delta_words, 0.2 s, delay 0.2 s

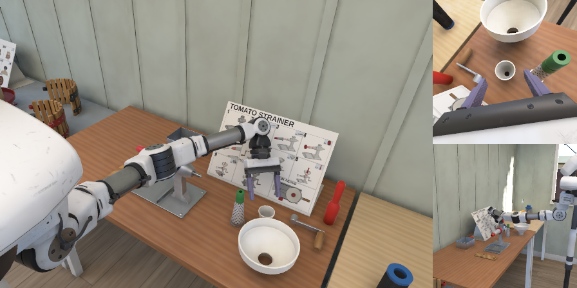R 185 714 749, 12 76 -64, -98 -1 -19, 79. Base. Camera 814, 2 57 82, 100 -4 0

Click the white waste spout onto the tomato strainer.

R right 5 down 39 near 33 cw 1 B500500500
